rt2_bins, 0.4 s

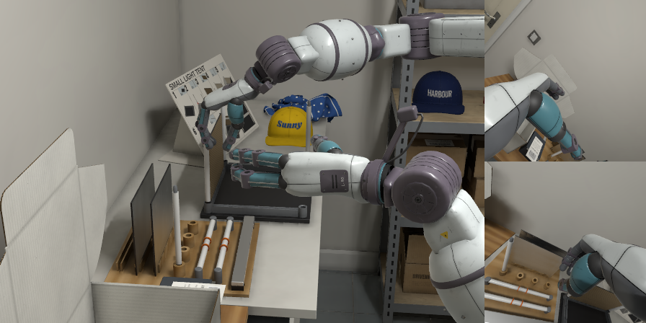R 733 -454 1063, 10 -5 -99, 95 -29 11, 19, tips 22 39 154, 33 78 155, 9 78 155. L 633 106 1259, 38 -92 -10, -92 -39 6, 119, tips 21 13 152, 30 -130 154, 6 -130 154. Base. Camera 723 1174 1685, -3 -92 -38, -100 3 -1

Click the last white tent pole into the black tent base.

0 167 191 125 128 128 128 214 128 128 128 128 128 128 128 128 128 128 128 128 128 128 128 0 128 128 128 128 128 128 128 128 128 128 128 128
